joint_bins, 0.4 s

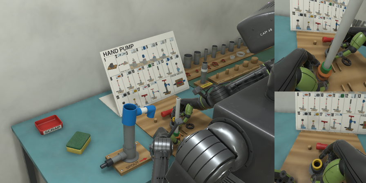R joints 75 57 -112 104 11 -28 128, 514 -190 44, 14 56 -82, 97 -25 0, 28, tips 16 17 124, 15 76 125, 6 43 74, -10 40 66, -22 40 59. L joints 16 8 -45 93 19 -39 59, 450 -121 19, -3 -76 -65, -100 4 -1, 18, tips 17 -24 124, 15 -70 125, 7 -44 65, -10 -42 58, -22 -41 52. Torso joints 451. Base. Camera -280 652 902, 66 -53 -53, -63 -78 0

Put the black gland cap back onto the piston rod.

128 128 128 128 128 128 128 51 128 133 128 128 123 128 128 128 128 128 128 128 128 128 128 128 128 128 128 128 128 128 8 128 128 128 128 128 128 128 128 128 128 128 128 128 128 128 128 128 128 128
